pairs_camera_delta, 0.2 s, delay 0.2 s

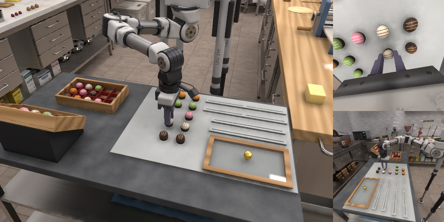R 9 26 913, -1 80 60, -28 57 -77, 28. Base. Camera 603, 0 -81 -59

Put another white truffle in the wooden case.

position x=-51 y=-57 z=+1 rotation rx=-0.1 ry=+12.6 rz=+9.3 grip=-3 | base forward=+0 left=+0 turn_left=+0.0
